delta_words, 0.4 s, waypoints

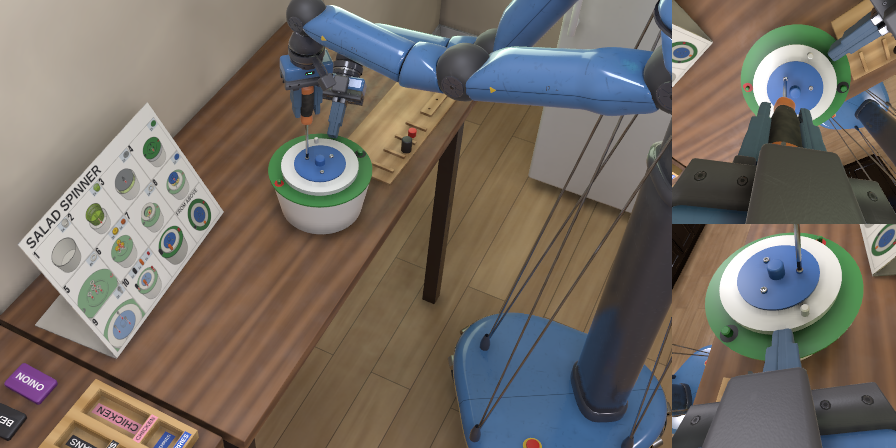R -3 1326 1479, -22 57 -79, -97 -1 26, 0. L -57 1183 1391, -3 100 2, 96 2 29, 30. Base. Camera 1458, 0 74 67, 100 0 0

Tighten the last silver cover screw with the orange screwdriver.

R down 5 tipaway 0 open 1 L right 1 down 4 away 1 tipnear 1 cw 54 tipleft 1 close 29 B500500500
